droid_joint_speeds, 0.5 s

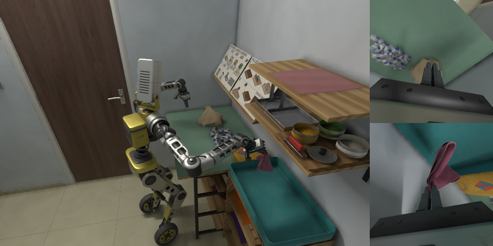R joints 135 96 -124 95 75 -51 -40, 491 -570 1023, 76 -16 -63, -39 66 -64, 5. L joints 90 48 -69 115 88 -104 65, 426 187 1019, 21 0 -98, 0 100 0, 3. Torso joints 365. Base. Camera -337 -1175 1826, 40 75 -53, 86 -50 -5

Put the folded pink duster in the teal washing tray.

[-0.51, -0.45, 0.02, -0.55, -0.04, 0.41, 0.40, 0.94, 0.00, 0.00, 0.00, 0.00, 0.00, 0.00, 0.00, 0.94, -0.002, 0.000, 0.000, 0.000]
